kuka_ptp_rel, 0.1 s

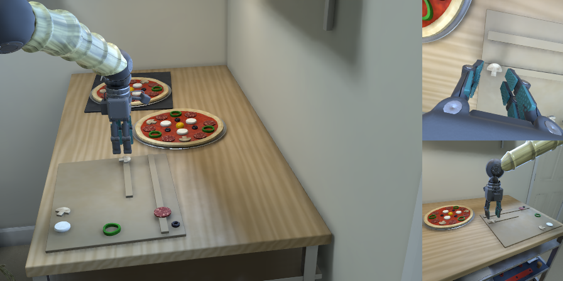R joints 126 27 52 114 114 62 76, 648 -39 69, 0 0 -100, -11 -99 0, 47. Torso joints 565. Camera 685 -1385 715, 14 89 -44, 99 -16 -1

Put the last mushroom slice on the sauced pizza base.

PTP_REL {A1 -0.17, A2 -0.08, A3 -0.03, A4 0.20, A5 -0.39, A6 0.26, A7 -1.58}
